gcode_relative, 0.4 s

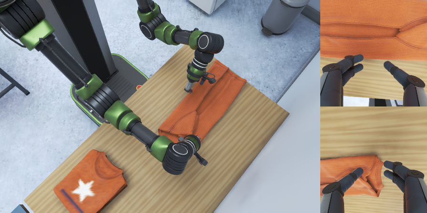R 707 -110 88, 0 9 -100, 0 -100 -9, 44, tips 0 -31 146, 12 30 147, -12 30 147. L 549 131 90, 10 1 -99, 0 -100 -1, 44, tips 0 31 146, 12 -30 146, -12 -30 146. Base. Camera 749 -328 1102, -23 26 -94, 74 67 1

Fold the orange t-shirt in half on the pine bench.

T1 G91 G1 X-0.3 Y29.7 Z-0.1 A0.0 B0.0 C0.0 S44.5
T2 G91 G1 X0.0 Y-0.3 Z0.0 A0.0 B0.0 C0.0 S44.1
M100 (base) 0.0 -29.3 0.0
